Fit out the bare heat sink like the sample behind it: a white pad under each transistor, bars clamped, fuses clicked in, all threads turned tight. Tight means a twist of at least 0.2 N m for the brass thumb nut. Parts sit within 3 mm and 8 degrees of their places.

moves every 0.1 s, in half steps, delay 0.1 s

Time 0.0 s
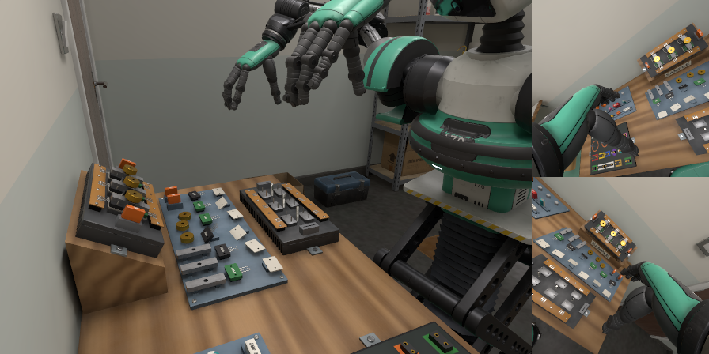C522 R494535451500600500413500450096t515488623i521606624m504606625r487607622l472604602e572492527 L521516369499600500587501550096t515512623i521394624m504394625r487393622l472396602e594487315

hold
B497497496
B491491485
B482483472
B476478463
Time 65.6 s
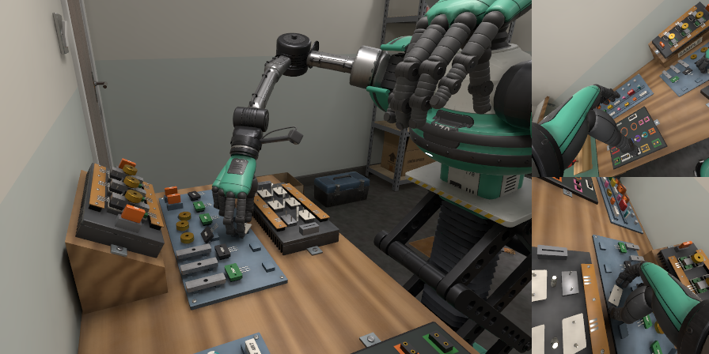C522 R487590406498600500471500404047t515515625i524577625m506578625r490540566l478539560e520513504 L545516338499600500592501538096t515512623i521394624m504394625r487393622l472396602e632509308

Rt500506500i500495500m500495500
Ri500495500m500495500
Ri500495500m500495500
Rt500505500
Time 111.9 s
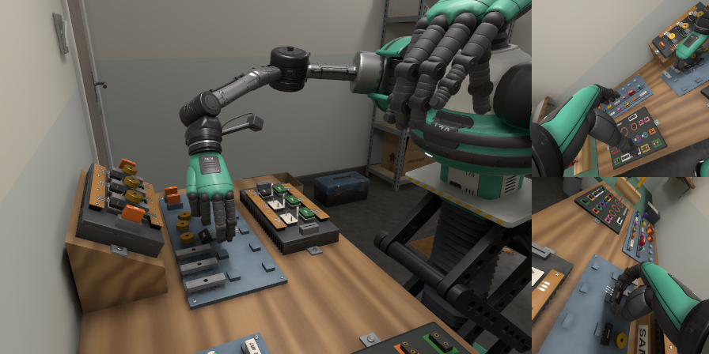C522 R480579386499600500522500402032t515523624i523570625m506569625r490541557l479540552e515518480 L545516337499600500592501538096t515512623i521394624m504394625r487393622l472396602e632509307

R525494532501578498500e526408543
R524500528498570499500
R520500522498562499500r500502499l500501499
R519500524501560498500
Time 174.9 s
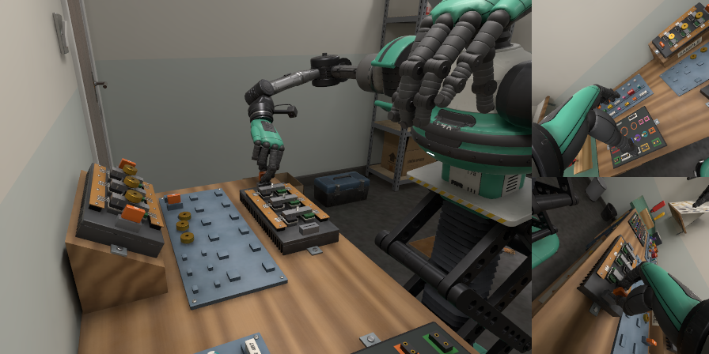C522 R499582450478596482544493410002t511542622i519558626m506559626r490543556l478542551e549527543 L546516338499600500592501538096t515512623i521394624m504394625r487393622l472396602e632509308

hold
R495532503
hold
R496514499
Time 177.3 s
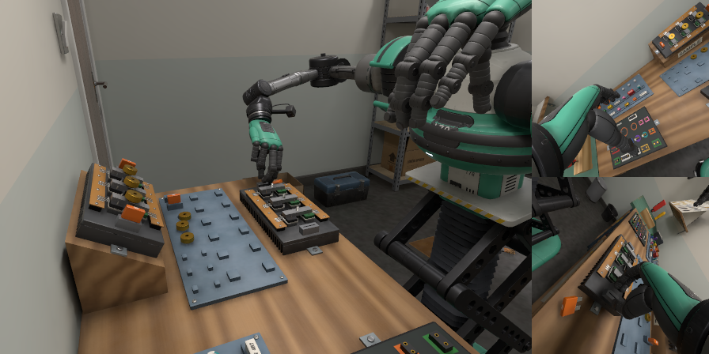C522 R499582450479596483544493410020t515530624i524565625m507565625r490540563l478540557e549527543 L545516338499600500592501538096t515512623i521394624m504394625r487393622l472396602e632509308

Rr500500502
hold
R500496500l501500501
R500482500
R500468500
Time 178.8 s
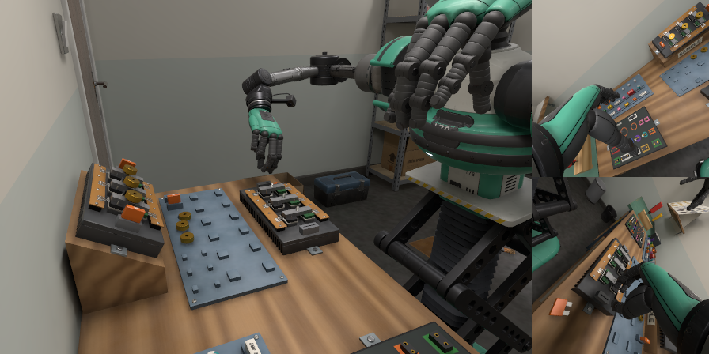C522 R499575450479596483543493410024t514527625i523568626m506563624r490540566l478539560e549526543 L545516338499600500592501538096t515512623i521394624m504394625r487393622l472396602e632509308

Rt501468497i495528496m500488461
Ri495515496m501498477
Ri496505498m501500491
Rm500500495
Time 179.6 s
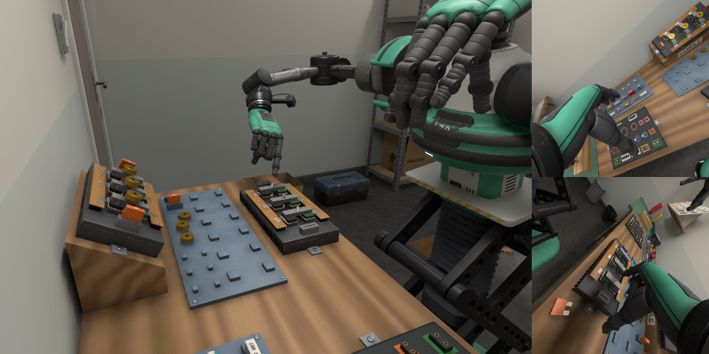C522 R499575451479596482545493411070t515489623i515604624m506544574r490540566l478539560e549526543 L545516337499600500592501538096t515512623i521394624m504394625r487393622l472396602e632509308

R524508546486476522500t500513500i500488500
R527510549487472525500t500512500i500487500
R526512550488472527500t500513500i500487500
R524520546489476525500t500514500i500487500
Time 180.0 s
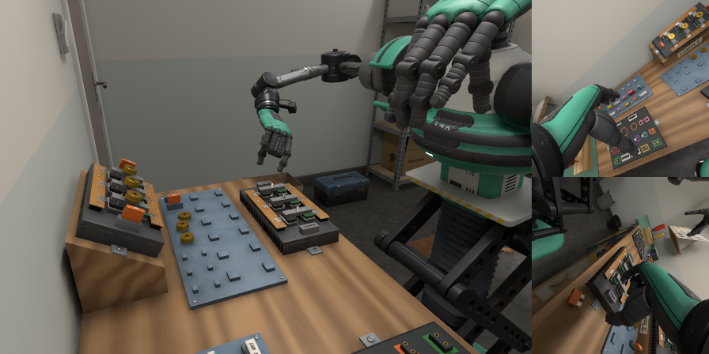C522 R503577459469590469560493421045t516505624i515587625m506544574r490540566l478539560e560524549 L545516338499600500592501538096t515512623i521394624m504394625r487393622l472396602e632509308

R519530540491480524500t500512500i500495500
R514540527494484516500t500503500i500495500
R507546516498492509500t500501500i500497500
R502544507t500498500i500499500
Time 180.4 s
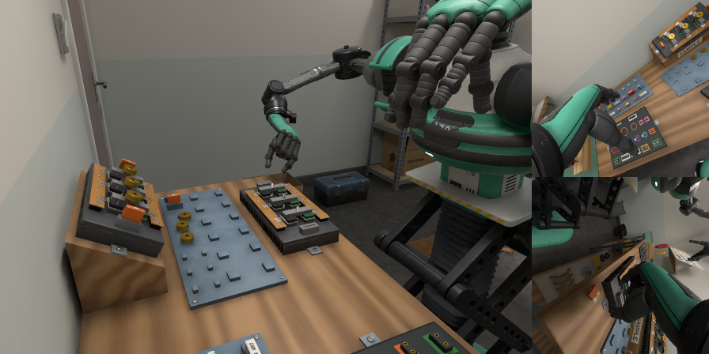C522 R507582467461582458572499431026t515519624i515576625m506544574r490540566l478539560e570521552 L545516338499600500592501538096t515512623i521394624m504394625r487393622l472396602e632509308

R502534501500498500500t500509499i500491499m500500499r500500499l501500499
R501518498t500502500i500499500m501500500r500501500l501500500
R500506500500500500500t500509499i500492499r500500499l500500499
Rt500498500i500503500m500500501r500500501l500500501
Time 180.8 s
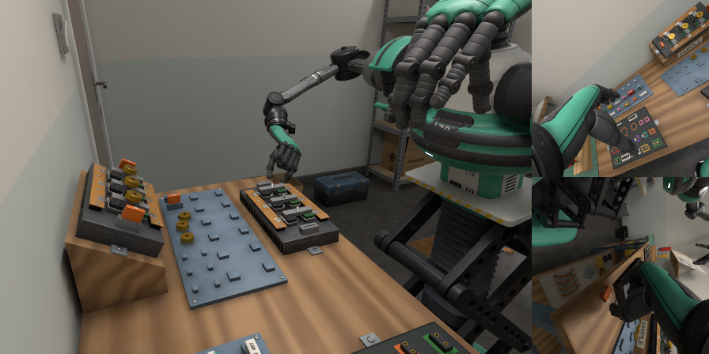C522 R508589468461581457574499432019t515523624i516570625m506544574r490540566l479539559e568522552 L545516338499600500592501538096t515512623i521394624m504394625r487393622l472396602e632509308

hold
hold
hold
hold
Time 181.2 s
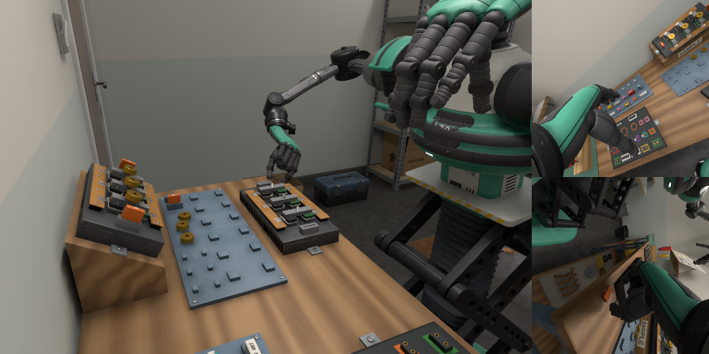C522 R508590468461581457573499432022t515521624i516573625m506544574r490540567l479539560e568522552 L545516338499600500592501538096t515512623i521394624m504394625r487393622l472396602e632509308

hold
R505506504500510500500
R506514508500516500500
R505516507500514500500
R500516503
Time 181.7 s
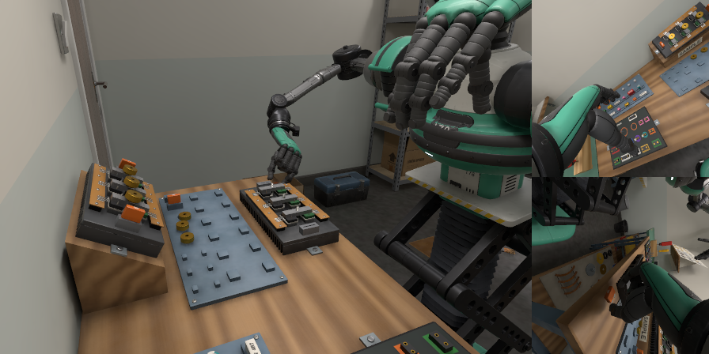C522 R508592469458581460569499427023t515521624i516573625m506544574r490540567l479539560e571521552 L545516338499600500592501538096t515512623i521394624m504394625r487393622l472396602e632509307

R500514500
R500512500
R500508500
Rt500502500i500499500
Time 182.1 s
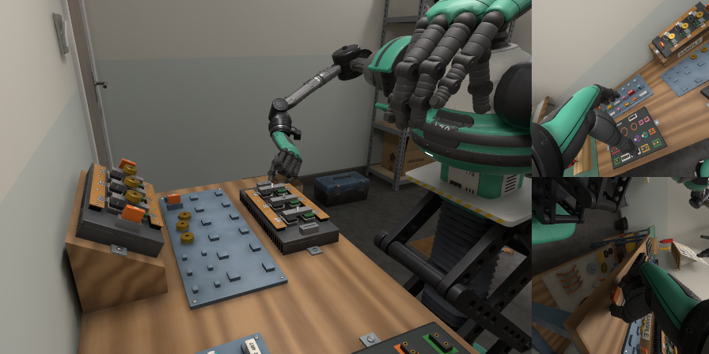C522 R508594469457581460567499426022t515521624i516573625m506544574r490540567l479539560e570521552 L545516338499600500592501538096t515512623i521394624m504394625r487393622l472396602e632509308

Rt500504500i499493500
Ri500491500
Rt501504500i500496500
R500502500t501504500i500496500
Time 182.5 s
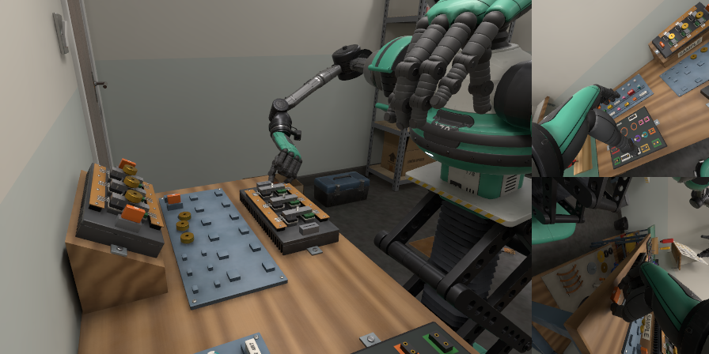C522 R508594469457581460567500426017t514523624i515568625m506543574r490540567l479539560e570521552 L545516338499600500592501538096t515512623i521394624m504394625r487393622l472396602e632509308

hold
Rt501504500i500496500
Rt502501500i501498500l500500499
Rt502506499i501492498m500500498r500500498l500500498
Rt502512497i502487496m500500497r500500497l501500497
Rt502514497i502485496m500500497r500500497
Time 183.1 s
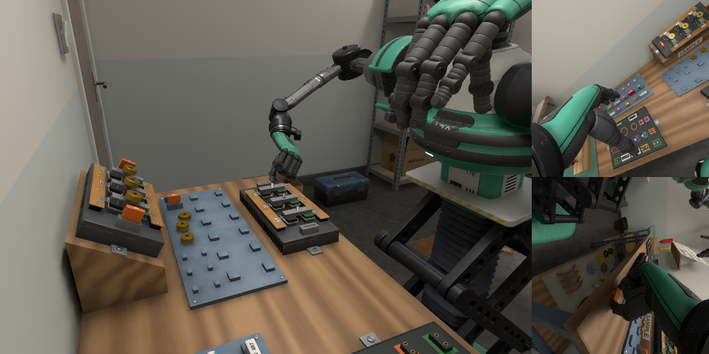C522 R508594469457581460567499426014t514525624i515566625m506543573r490540566l478539559e570521552 L545516337499600500592501538096t515512623i521394624m504394625r487393622l472396602e632509308

Rt502515496m500500497r500500497l501501497
Rt503514497m500500497r500500497
Rm500500497r500500497l501500498
Rm500500497r500500497l500500498
R500500500
R500484500m500500497r500501497l500500498
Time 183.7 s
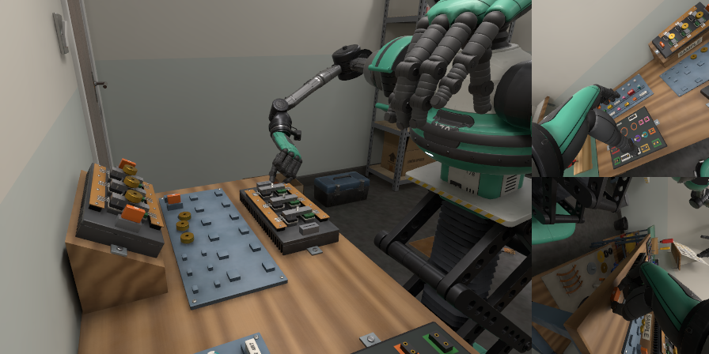C522 R508594469457581460567499426013t514526624i515565625m506544568r490540560l479540554e570521552 L545516338499600500592501538096t515512623i521394624m504394625r487393622l472396602e632509308

R500462500
R498432499498500499500t501509498i502491498m500500497r500501498l500501498e522500505
R497416497495506493500t500506499i501495499m500501498
R492424491478526471500i501494499r499501499
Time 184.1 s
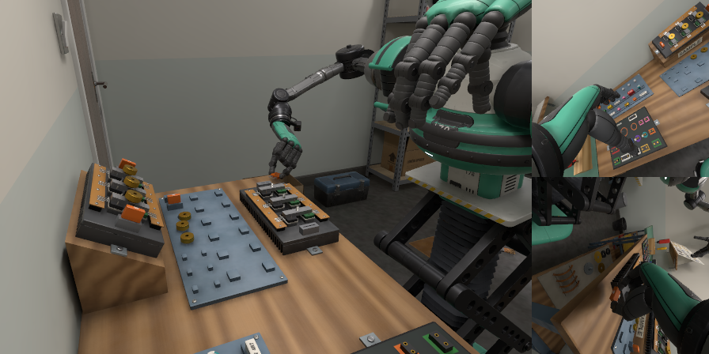C522 R508584469458581460567498426014t515526624i515566625m507544564r490541558l479540552e573521553 L545516338499600500592501538096t515512623i521394624m504394625r487393622l472396602e632509308

R484444481461546444500t500508498i501492498r499502499l500501500
R478470476453560426500t500510497i501490497
R475490474455566417500t501511497i502489497m500500499l500501499
R477502475460566411500t501513497i502488496r500501499
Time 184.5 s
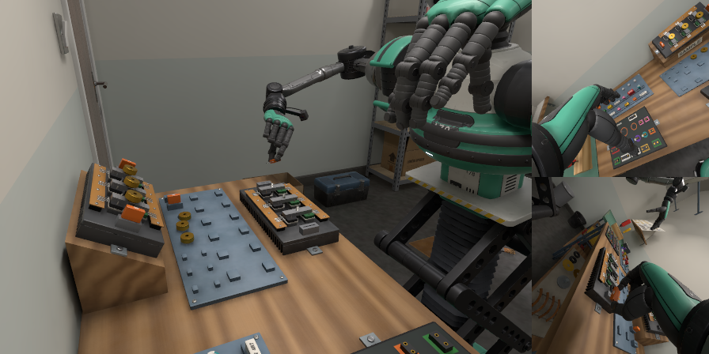C522 R506574465476583450529457415014t514526624i515565625m507545564r490543557l478541552e574521553 L545516338499600500592501538096t515512623i521394624m504394625r487393622l472396602e632509308

R478504473465564411500t502514497i502487496
R479502472471564407500
R479504472479562404500e502522501
R479504475486556405500e491504498
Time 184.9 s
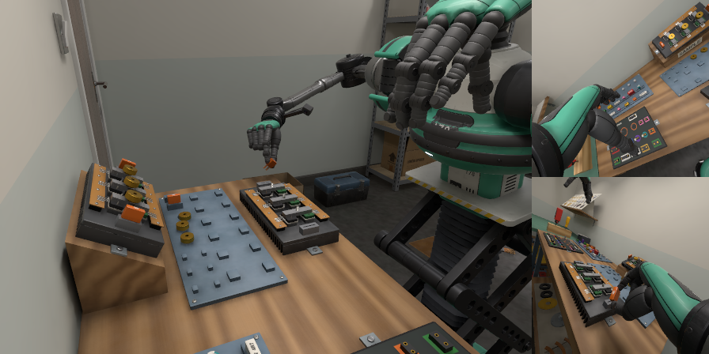C522 R502575458504577436456444430014t515526624i516565625m507545563r490543556l478542551e574528553 L545516338499600500592501538096t515512623i521394624m504394625r487393622l472396602e632509308

R481502476491550411500e481486497 Le500500500
R484506479495544420500
R487512481498536428500
R490516487501524446500
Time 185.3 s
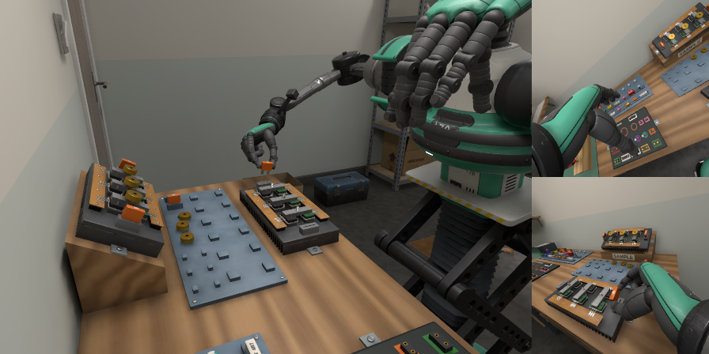C522 R499576453525564427412484456014t515526624i516565625m507545563r490543556l478542551e571526552 L545516338499600500592501538096t515512623i521394624m504394625r487393622l472396602e632509307

R492518494502512473500t500512497i501489497
R497514500t500508499i500494499
Rt500506499i500495499m500500501r500500501l501500501
R502500501500502500500r500499501
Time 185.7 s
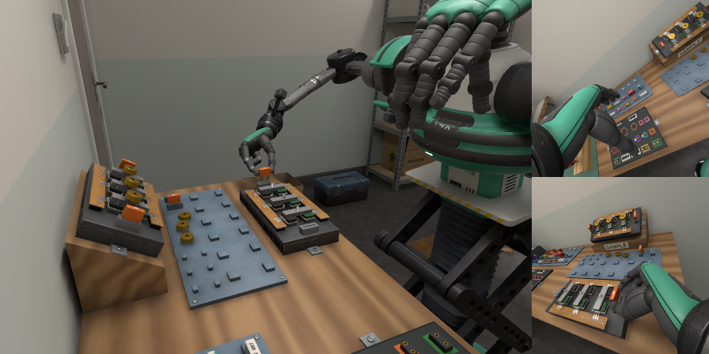C522 R498579452530560426407501463014t514526624i515566625m507545563r490543556l478542551e566524551 L545516338499600500592501538096t515512623i521394624m504394625r487393622l472396602e632509307

Rm500500502l501499501
Rr500499501l500499501
hold
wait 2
R497502500500496500500
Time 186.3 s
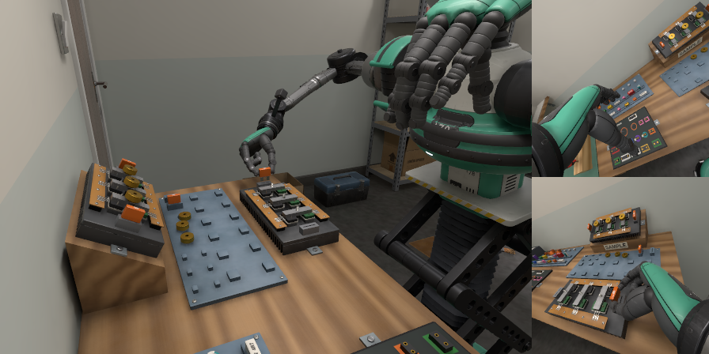C522 R498579452530560426407501464014t514526624i515566625m507544564r490542558l478541552e566524551 L545516338499600500592501538096t515512623i521394624m504394625r487393622l472396602e632509307

R496504502500492500500
R496506502
hold
R500504500
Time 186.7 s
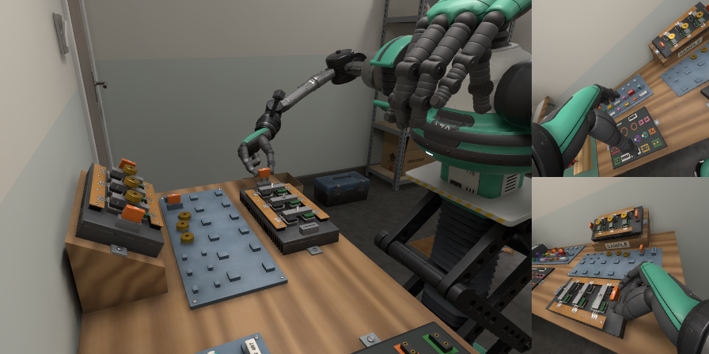C522 R498580452532560427408501460014t514526624i515566625m507544565r490542558l478541552e565524551 L545516338499600500592501538096t515512623i521394624m504394625r487393622l472396602e632509307

hold
R500504500
R500504500500498500500
R500506500
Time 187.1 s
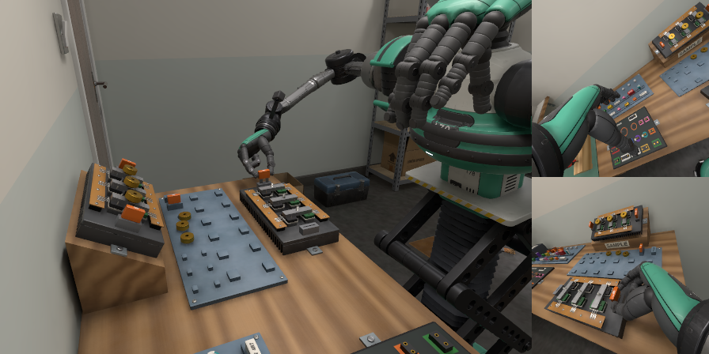C522 R498580452532560427408501460014t514526624i515566625m507544565r490542558l478541552e564525551 L545516338499600500592501538096t515512623i521394624m504394625r487393622l472396602e632509307

R500506500
hold
Ri501493498
Rt500508498i502491498r500501499
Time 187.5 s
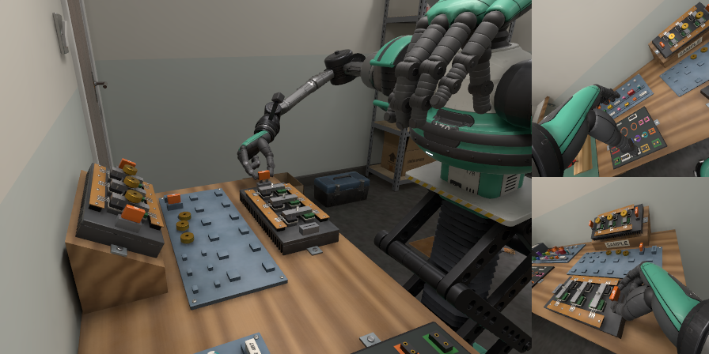C522 R498581452533560427409501460014t515526624i515566625m507544565r490542558l478541552e564525550 L545516338499600500592501538096t515512623i521394624m504394625r487393622l472396602e632509307

Rt500510498i502490498m500500499l500501499
Rt500511497i502489497
Rt500513497i502488497r500501499
Rt500514496i502486496m500501499
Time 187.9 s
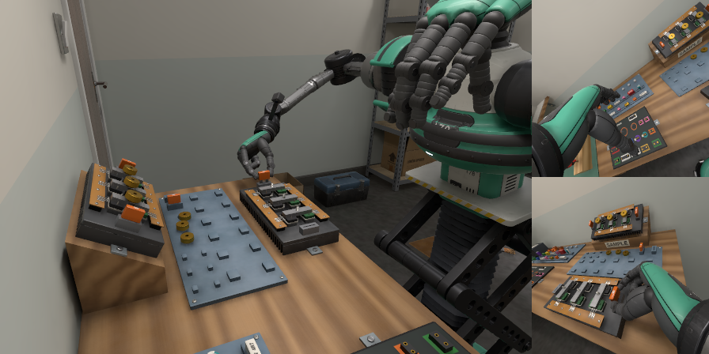C522 R498581452533560427409501460014t515526624i516565625m507544564r490543557l478542552e564525550 L545516338499600500592501538096t515512623i521394624m504394625r487393622l472396602e632509307

hold
Ri501487496
R503502500
hold
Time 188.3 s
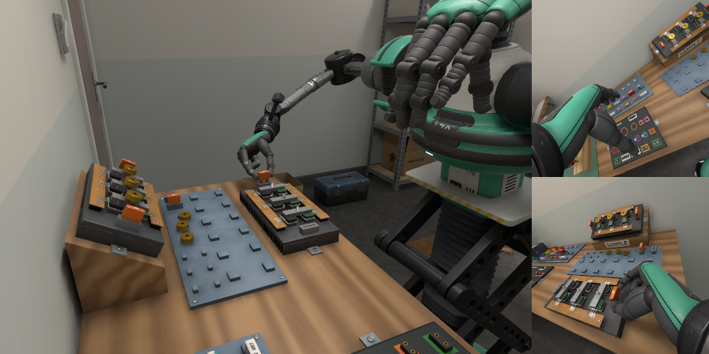C522 R498581452533560427409501460014t514527624i516565625m507545563r490543556l478542551e564525550 L545516338499600500592501538096t515512623i521394624m504394625r487393622l472396602e632509307

R503504500
R501506498
hold
hold
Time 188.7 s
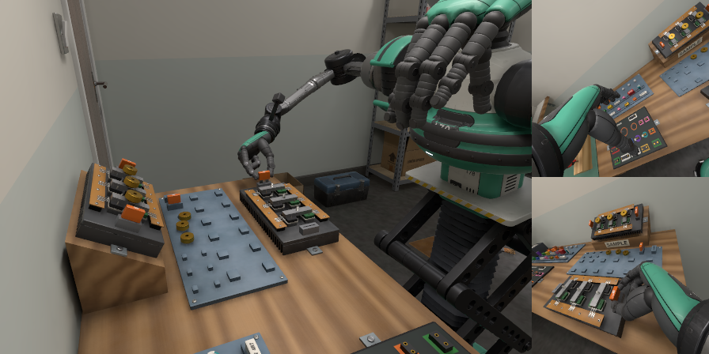C522 R498582452533560427409501460014t514527624i516565625m507545563r490543556l478542551e564525551 L545516338499600500592501538096t515512623i521394624m504394625r487393622l472396602e632509307

hold
R501500498
R501496498
R501496498
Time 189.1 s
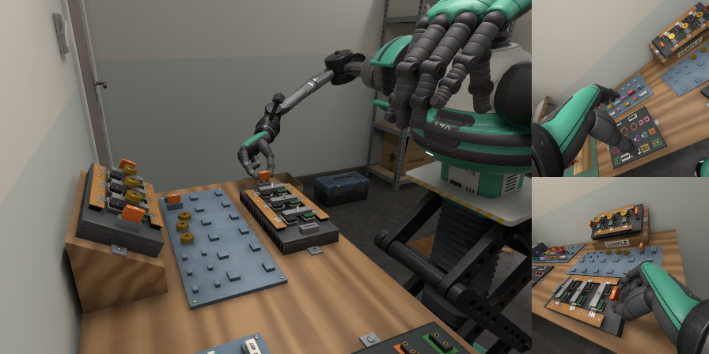C522 R498581452533560427409501460014t514527624i516565625m507545563r490543556l478542551e564525550 L545516338499600500592501538096t515512623i521394624m504394625r487393622l472396602e632509307

R503496500
R503496500t500509498i501491498r500500499
Rt500505499i500495499
Rm500499501r500499500
